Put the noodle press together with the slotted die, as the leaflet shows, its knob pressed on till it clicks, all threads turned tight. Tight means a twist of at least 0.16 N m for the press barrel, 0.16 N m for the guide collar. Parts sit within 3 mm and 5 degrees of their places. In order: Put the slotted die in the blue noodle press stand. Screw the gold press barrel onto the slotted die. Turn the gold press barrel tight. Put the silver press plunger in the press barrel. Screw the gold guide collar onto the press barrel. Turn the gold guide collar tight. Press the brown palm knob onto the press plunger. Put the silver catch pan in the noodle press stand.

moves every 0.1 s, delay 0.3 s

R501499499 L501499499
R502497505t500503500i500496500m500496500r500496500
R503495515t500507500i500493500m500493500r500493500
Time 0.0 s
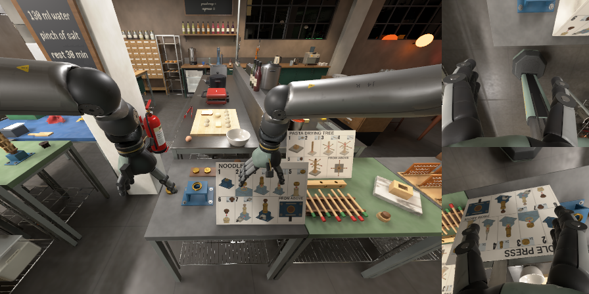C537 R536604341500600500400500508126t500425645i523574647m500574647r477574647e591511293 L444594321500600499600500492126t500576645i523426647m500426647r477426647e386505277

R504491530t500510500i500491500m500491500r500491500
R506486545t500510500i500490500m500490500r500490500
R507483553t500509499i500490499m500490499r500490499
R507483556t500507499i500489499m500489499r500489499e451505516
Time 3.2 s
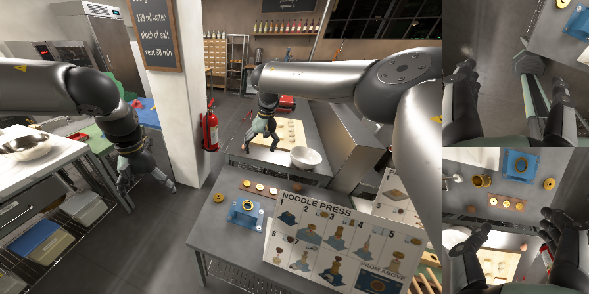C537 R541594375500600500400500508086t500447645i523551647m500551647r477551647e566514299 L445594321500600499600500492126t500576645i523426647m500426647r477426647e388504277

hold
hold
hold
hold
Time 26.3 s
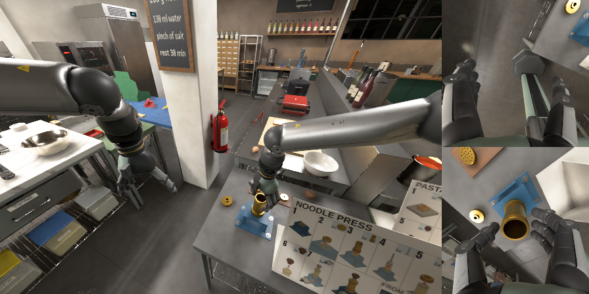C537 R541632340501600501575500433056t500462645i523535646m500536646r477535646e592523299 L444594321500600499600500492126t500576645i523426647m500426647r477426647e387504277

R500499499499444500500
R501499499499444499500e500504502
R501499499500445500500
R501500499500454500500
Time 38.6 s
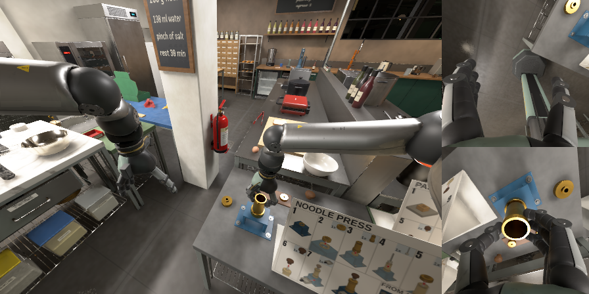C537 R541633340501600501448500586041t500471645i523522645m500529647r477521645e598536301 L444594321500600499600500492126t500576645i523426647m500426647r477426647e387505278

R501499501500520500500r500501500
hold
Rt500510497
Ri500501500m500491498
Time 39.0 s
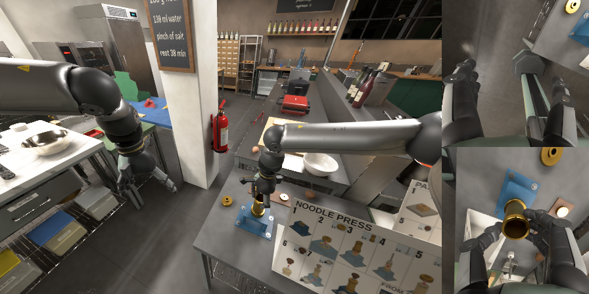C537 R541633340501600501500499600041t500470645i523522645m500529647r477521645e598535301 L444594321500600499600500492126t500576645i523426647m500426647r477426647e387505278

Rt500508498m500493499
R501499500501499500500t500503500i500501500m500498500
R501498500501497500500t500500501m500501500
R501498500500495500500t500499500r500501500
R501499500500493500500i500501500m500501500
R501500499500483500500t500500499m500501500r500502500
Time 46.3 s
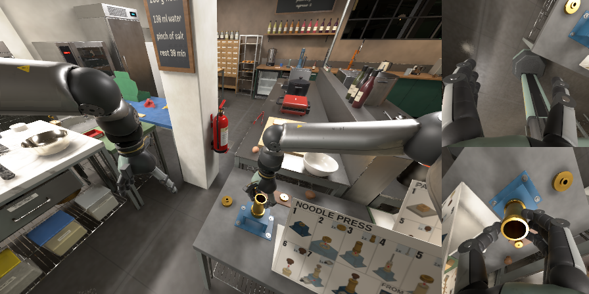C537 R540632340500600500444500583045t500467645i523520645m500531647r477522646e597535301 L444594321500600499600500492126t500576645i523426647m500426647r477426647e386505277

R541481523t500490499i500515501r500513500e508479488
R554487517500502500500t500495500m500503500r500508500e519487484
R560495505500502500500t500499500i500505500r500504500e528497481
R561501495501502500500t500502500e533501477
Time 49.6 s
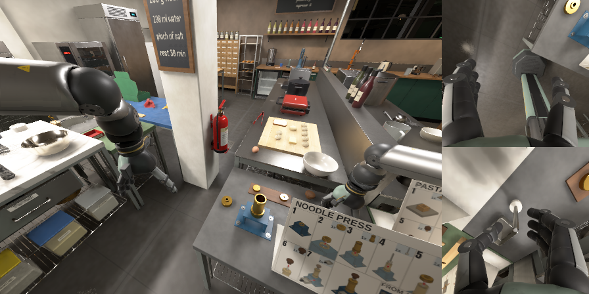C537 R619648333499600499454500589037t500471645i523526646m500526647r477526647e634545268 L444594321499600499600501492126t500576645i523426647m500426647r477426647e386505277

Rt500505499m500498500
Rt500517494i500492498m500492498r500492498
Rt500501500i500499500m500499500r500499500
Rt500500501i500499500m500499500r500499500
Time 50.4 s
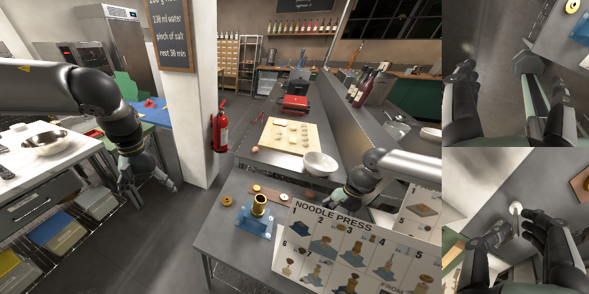C537 R619650333499600499454500589019t500482644i523519646m500519646r477519646e635548268 L444594321499600499600500492126t500576645i523426647m500426647r477426647e386505277

Rt500505500i500495500m500495500r500495500
Rt500505500i500495500m500495500r500495500
Rt500505500i500495500m500495500r500495500
Rt500505500i500495500m500498500r500495500
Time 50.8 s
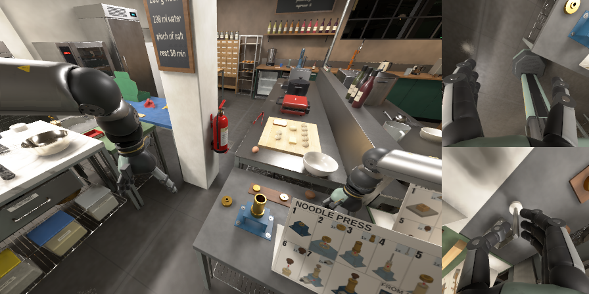C537 R619650333499600500454500589014t500483645i523516647m500516647r477515647e635548268 L444594321499600499600500492126t500576645i523426647m500426647r477426647e386505277

Rt500499500i500495500m500500499r500495500
Rt500499500i500495500r500495500
Rt500502499i500499499m500498499r500499499
Rt500507498i500499499m500496499r500499499
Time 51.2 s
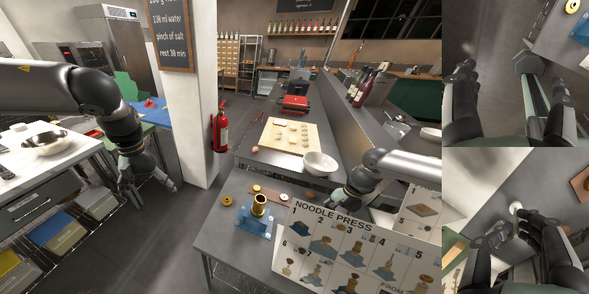C537 R619650333499600500454500589008t500487645i523510647m500514647r477509647e635548268 L444594321499600499600500492126t500576645i523426647m500426647r477426647e386505277

R500498500t500508497r500499499
R499493500500500499500m500496499
R498486500t500505498m500495499
R494477500m500494498
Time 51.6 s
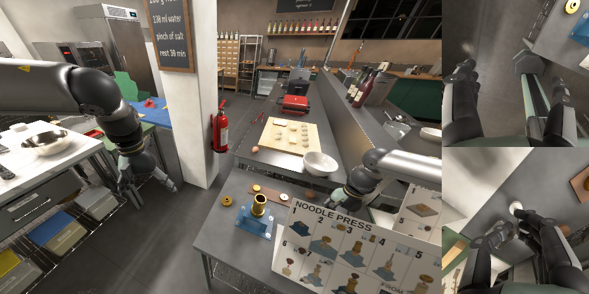C537 R619650333499600500454500589008t500488645i523507646m500514647r477507646e635548268 L444594321499600499600500492126t500576645i523426647m500426647r477426647e386505277

R489469500m500493498
R477464501
R465462502
R455461504e486477515
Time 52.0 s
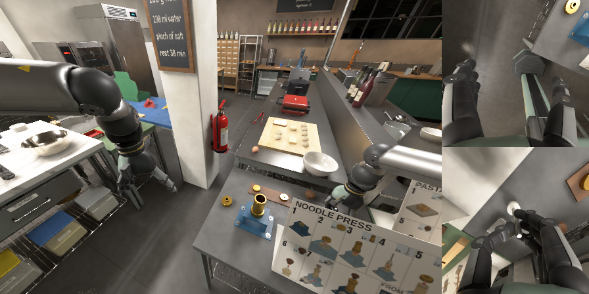C537 R618643334500600500454500589007t500489644i523507646m500515647r477506646e635545267 L444594321499600499600501492126t500576645i523426647m500426647r477426647e386505277

R450462505e481469518
R446462505e475465521
R445465504e473468521
R446468503e470468520
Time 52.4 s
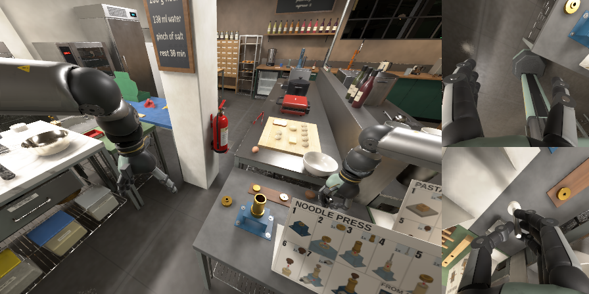C537 R602627335500600500454500589007t500489644i523507646m500514647r477506646e630535271 L444594321499600499600501492126t500576645i523426647m500426647r477426647e386504277

R445469503e468470519
R443469504e464472520
R443472505e460472518
R447476504e462477516
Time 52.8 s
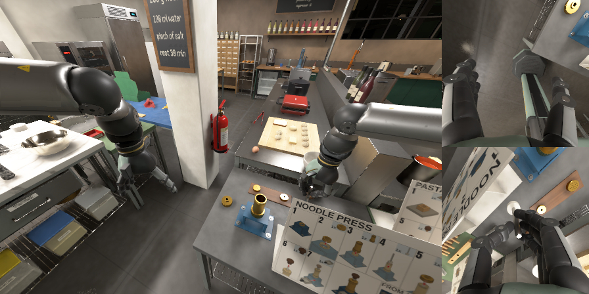C537 R579613337501600500454501589007t500489644i523507646m500514647r477506646e618521279 L444594321499600499600500492126t500576645i523426647m500426647r477426647e386505277

R451479503e466486516
R457484503e470492515
R467492502e475496512
R477498501
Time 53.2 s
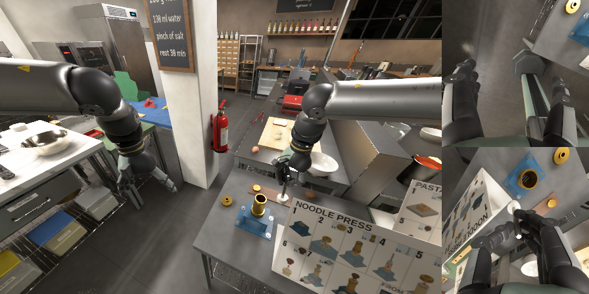C537 R555602339501600499454501589007t500489644i523507646m500514647r477506646e602511287 L444594321500600499600500492126t500576645i523426647m500426647r477426647e387504277

R487503500501500500500
R494503500
hold
hold
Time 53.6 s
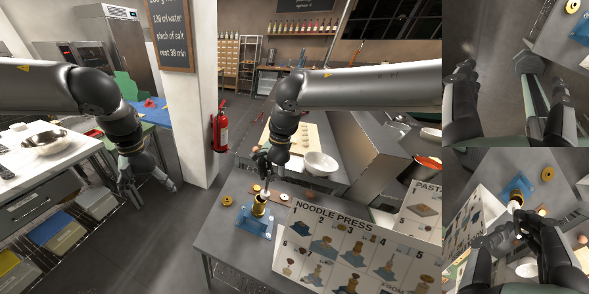C537 R541599340501600500454501589007t500489645i523507646m500514647r477506646e594510290 L444594321500600499600500492126t500576645i523426647m500426647r477426647e387504277

hold
hold
R501499498
R502499498t500503499i500499500m500492497
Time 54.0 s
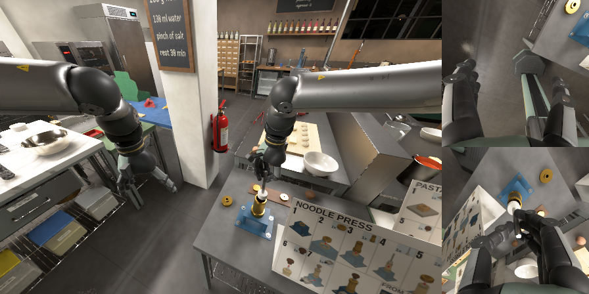C537 R540600340501600500454500589007t500489644i523507646m500514647r477506646e593510291 L444594321500600499600500492126t500576645i523426647m500426647r477426647e386504277

hold
R502499499
hold
hold
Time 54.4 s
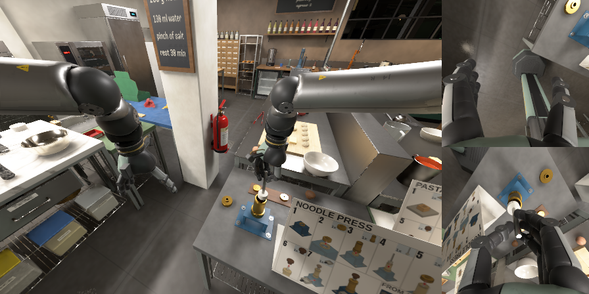C537 R540600340501600500454500589007t500489645i523506646m500514647r477506646e594510291 L444594321500600499600500492126t500576645i523426647m500426647r477426647e386504277

R500500497501500501500
R500502496
R501504496502500501500
R501504497502500501500
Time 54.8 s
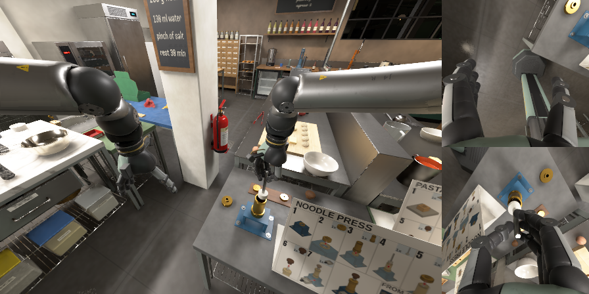C537 R541600340501600500454500589007t500489645i523506646m500514647r477506646e595510290 L444594321500600499600500492126t500576645i523426647m500426647r477426647e387504277

R501503497502500502500
R501502497502500502500
hold
hold
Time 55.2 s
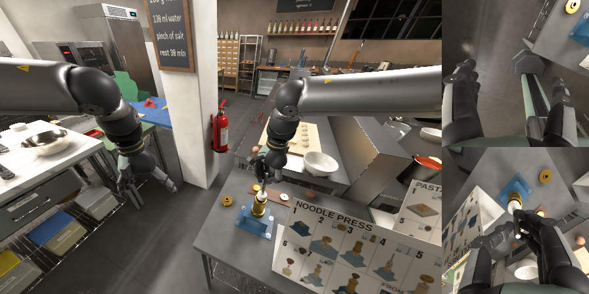C537 R541602339499600503454497589007t500489645i523506646m500514647r477506646e597511290 L444594321500600499600500492126t500576645i523426647m500426647r477426647e386504277

hold
R500500499
hold
R501500499
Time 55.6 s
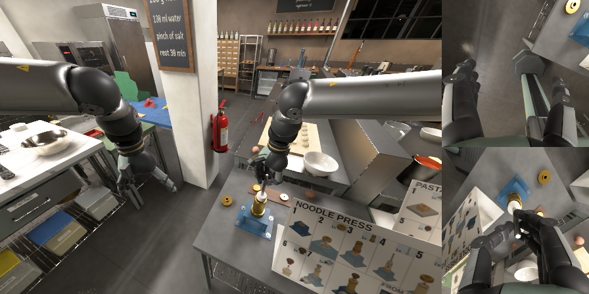C537 R541602339497600504454495589007t500489645i523506646m500514647r477506646e599512289 L444594321500600499600500492126t500576645i523426647m500426647r477426647e386504277

R501500499
R501501499
R501501499
R501502498
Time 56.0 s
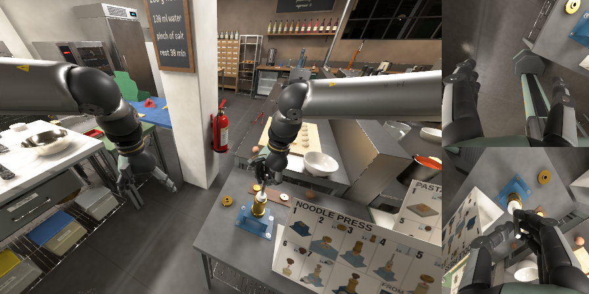C537 R541603339497600504454495589007t500489645i523506646m500514647r477506646e599512290 L444594321500600499600500492126t500576645i523426647m500426647r477426647e386504277

R501504498
hold
hold
hold
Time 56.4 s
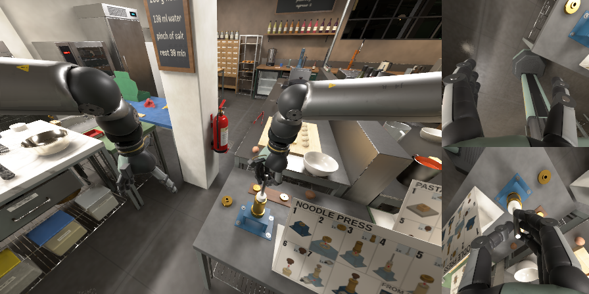C537 R541604339497600504454495589007t500489645i523506646m500514647r477506646e599513290 L444594321500600499600500492126t500576645i523426647m500426647r477426647e386504277

R500502499
R500506499
R500514499
R500522498
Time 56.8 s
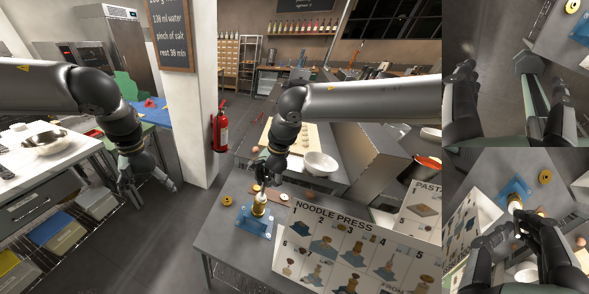C537 R541605339497600504454495589007t500489645i523506646m500514647r477506646e599513290 L444594321500600499600500492126t500576645i523426647m500426647r477426647e386504277

R501528498e499513509
R501529499e498513509
R500525499501500500500
R500519498
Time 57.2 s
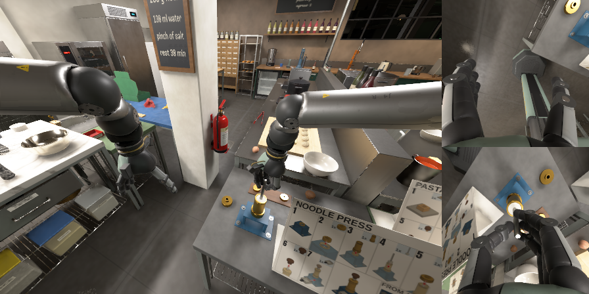C537 R541613339497600504454495589007t500489645i523506646m500514647r477506646e599518293 L444594321500600499600500492126t500576645i523426647m500426647r477426647e386504277

R500512498
R500508498
hold
hold
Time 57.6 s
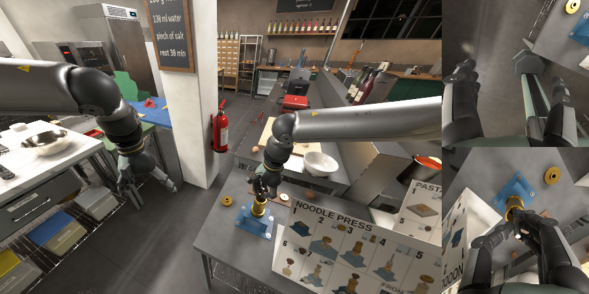C537 R541624339498600504454495589007t500489645i523506646m500514647r477506646e599523296 L444594321500600499600500492126t500576645i523426647m500426647r477426647e386505277

hold
Rt500502500m500496499
Rt500499500m500499500
R501498499i500501500m500501500r500501500
hold
R501498499t500499499i500502500m500501499r500502500
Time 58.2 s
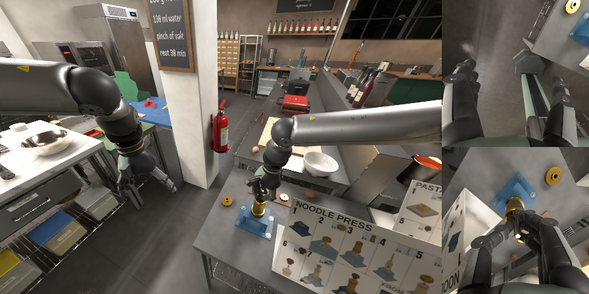C537 R541625339498600505454495589008t500488645i523506646m500514648r477506646e599523296 L444594321500600499600500492126t500576645i523426647m500426647r477426647e386505277

R499497498500498500500i500502500m500501500r500502500
R492494495500490500500t500495500i500506500m500505500r500506500
R482492491500480500500t500492500i500511500m500507499r500511500
R464495488499465499500t500489501i500514501m500510500r500514501e472490509
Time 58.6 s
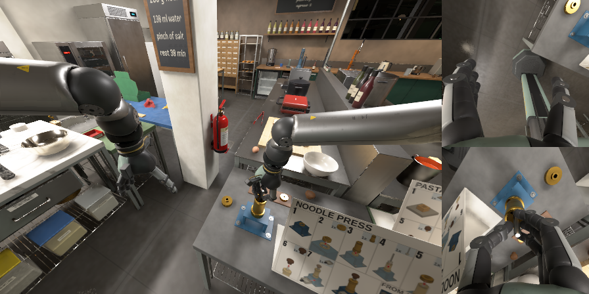C537 R540624339497600504451495587011t500487645i523508646m500516647r477508646e599523296 L444594321500600499600500492126t500576645i523426647m500426647r477426647e386505277

R449500488499453499500t500488500i500514501m500510500r500514501e457490514
R444510498500448499500t500488500i500513501m500511500r500513501e448497518
R447519511500445500500t500488500i500512500m500511500r500512500e442505519
R459528526499445499500t500488500i500512500m500512500r500512500e442513517
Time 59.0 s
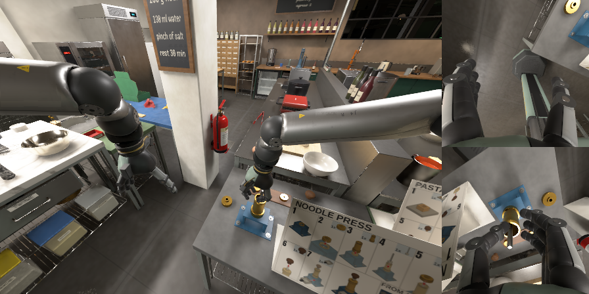C537 R526623335497600502417496555030t500477645i523521647m500525647r477521646e587519299 L444594321499600499600501492126t500576645i523426647m500426647r477426647e386505277

R474534537500446499500t500487500i500512500m500512500r500512500e445519514
R487538542501446500500t500487500i500512500m500512500r500512500e452523511
R496540544501445500500t500487500i500512500m500512500r500512500e456528509
R502542538502448500500t500487500i500512500m500512500r500512500e466536509
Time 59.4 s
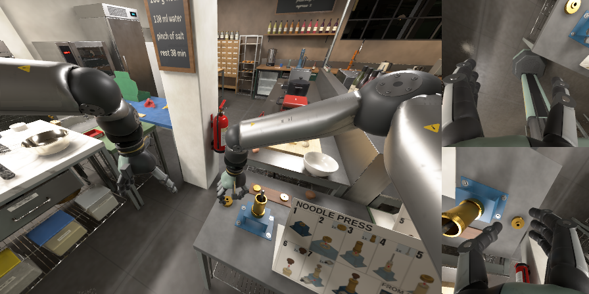C537 R508634345499600499403498477057t500464645i523535647m500539647r477535647e563523306 L444594321500600499600500492126t500576645i523426647m500426647r477426647e387504277

R505544532502450500500t500487500i500512500m500511500r500512500e478545509
R506538520502460500500t500487499i500512499m500511499r500512499e489544508
R505529510501471500500i500509499m500508499r500509499e496533505
R504516503501485501500m500504500
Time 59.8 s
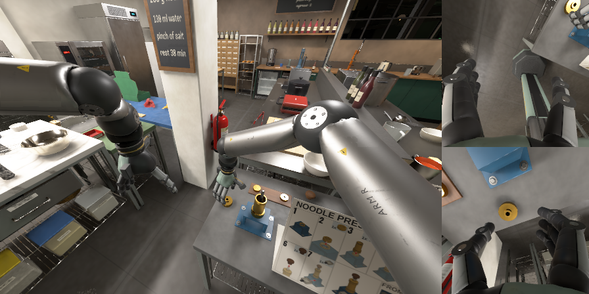C537 R507655363500600499456499410089t500447645i523552647m500554647r477551647e547539310 L445594321500600499600500492126t500576645i523426647m500426647r477426647e387504277

R503505499501495500500t500497500m500501500
Ri500501500m500499500r500501500
hold
R501501499t500503500i500498500r500497500
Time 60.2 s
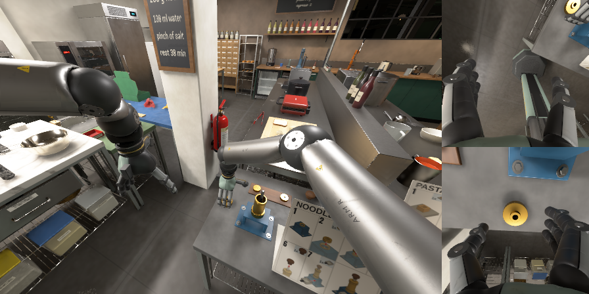C537 R507662365500600499475499403101t500441645i523558646m500560647r477558646e546547311 L444594321500600499600500492126t500576645i523426647m500426647r477426647e387504277

R501507499t500507500i500494500m500496500r500494500
R500513498t500510500i500491500m500493500r500490500e500519502
R500518498t500510500i500489500m500490500r500489500e500525503
R501522498i500489500m500489500r500489500e498528501
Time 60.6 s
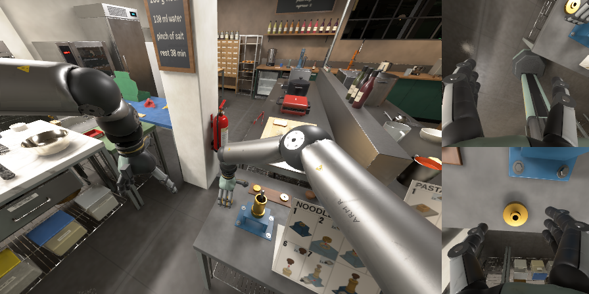C537 R508663365500600500475500403098t500443645i523556646m500558647r477556646e546548311 L444594321500600499600500492126t500576645i523426647m500426647r477426647e387505277

R501520499501500500500t500505500i500488500m500489500r500489500e497525500
R501515498t500505500i500488500m500489500r500489500e498519499
R501508499t500506500i500488500m500489500r500488500e498513498
R501505498t500508500i500489500m500488500r500488500
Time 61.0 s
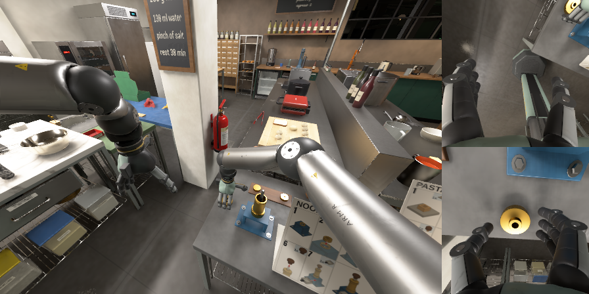C537 R507671365500600500475500403077t500451645i523543646m500546647r477543646e546558312 L444593321500600499600500492126t500576645i523426647m500426647r477426647e387504277

Rt500509500i500489500m500488500r500489500
Rt500510500i500495500m500489500r500496500
Rt500511500i500495500m500501500r500496500
Rt500501500i500500501m500499500r500500501
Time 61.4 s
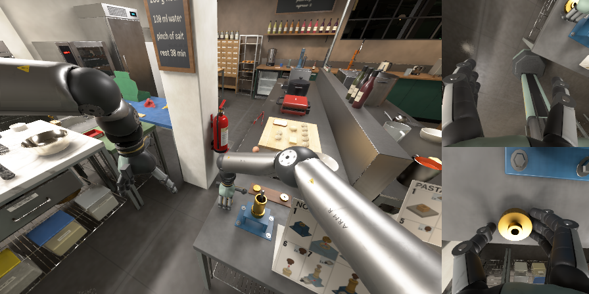C537 R507674365500600500474500403058t500458645i523530646m500534647r477529646e546562312 L444594321500600499600500492126t500576645i523426647m500426647r477426647e387505277

Rt500504499i500498500m500496499r500498500
Rt500507498i500496498m500491498r500496499
Rt500510498i500495498
Rt500511498i500494499m500490499r500495499
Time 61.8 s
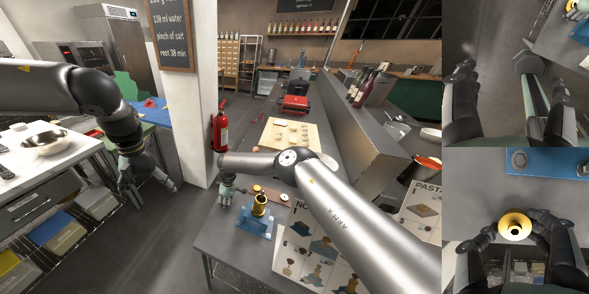C537 R507674365500600500474500403054t500462645i523527647m500534647r477526647e546562312 L444594321500600499600500492126t500576645i523426647m500426647r477426647e387505277

R501498499500499500500
R501490498500491500500e501497501
R502478498500480500500e507491502
R503461498500465500500e513480503
R504446497500452500500e517468502
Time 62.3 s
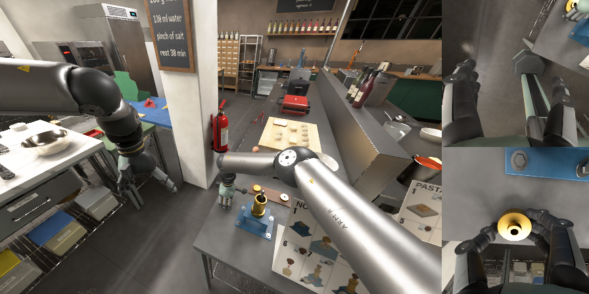C537 R507673365500600500480500402052t500463645i523525646m500533647r477525646e546561312 L444594321500600499600500492126t500576645i523426647m500426647r477426647e387504277

R507440494500446500500e516455498
R510440491500445500500e513447494
R514444488499446500500e517452491
R517445486499445500500e520455488
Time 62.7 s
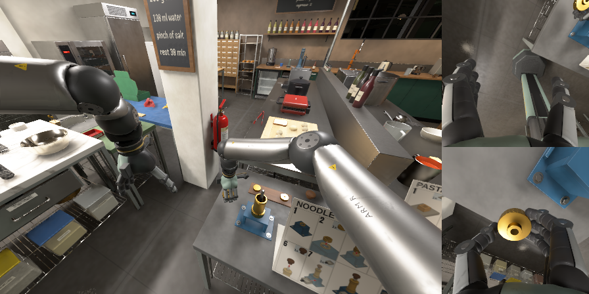C537 R509649363500600501554501416052t500463645i523525646m500533647r477524646e554546312 L444594321500600499600500492126t500576645i523426647m500426647r477426647e387504277

R523448482499444500500e522453483
R527449479499444500500e527456480
R531455476499446500500e530462478
R534459473499445500500e534468477
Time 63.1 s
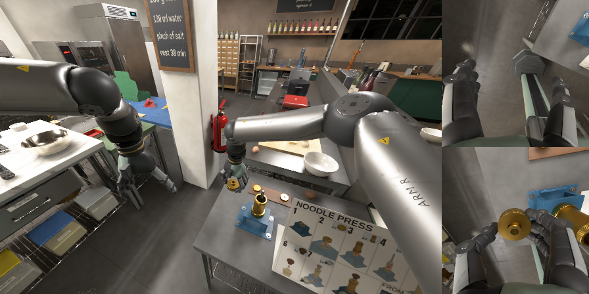C537 R516629358500600501597500474052t500463645i523525646m500533647r477524646e564524306 L444594321500600499600500492126t500576645i523426647m500426647r477426647e387504277

R539466470500444500500
R540476469499447501500
R532491474499457500500
R519504483500471500500
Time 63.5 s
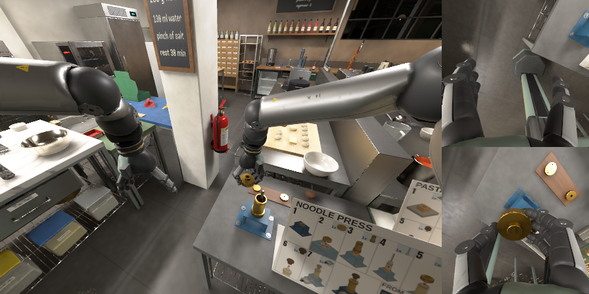C537 R531611347500600501584499555052t500463645i523525646m500533647r477524646e580508295 L444594321500600499600500492126t500576645i523426647m500426647r477426647e387505277

R509507492499484500500
hold
hold
hold
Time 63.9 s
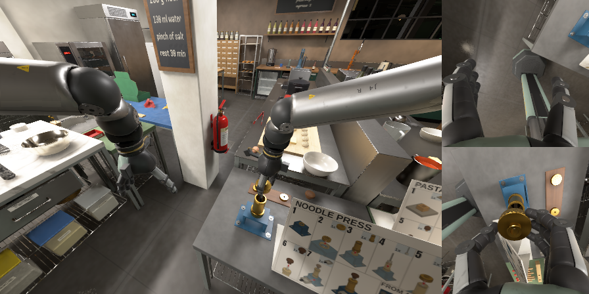C537 R540611340499600500549500587052t500463645i523525646m500533647r477524646e587503289 L444594321500600499600500492126t500576645i523426647m500426647r477426647e386505278

R501503499501500500500
R502508499502500499500
R502512500
R501513500
